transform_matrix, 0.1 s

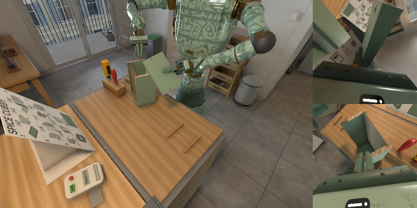R 437 -206 271, 51 49 -71, 69 -73 -1, 6. L 519 49 290, 83 -55 -2, 39 56 73, 16. Base. Camera 1082 458 704, -56 -46 -68, -63 77 -1
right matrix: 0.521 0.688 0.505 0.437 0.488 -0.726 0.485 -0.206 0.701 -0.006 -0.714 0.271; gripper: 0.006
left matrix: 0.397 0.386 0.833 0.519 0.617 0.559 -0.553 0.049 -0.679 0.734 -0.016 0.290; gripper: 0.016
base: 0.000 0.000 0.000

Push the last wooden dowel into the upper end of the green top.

right matrix: 0.524 0.688 0.502 0.437 0.493 -0.726 0.480 -0.206 0.694 -0.004 -0.720 0.268; gripper: 0.000
left matrix: 0.398 0.385 0.833 0.520 0.617 0.560 -0.553 0.049 -0.679 0.734 -0.014 0.290; gripper: 0.000
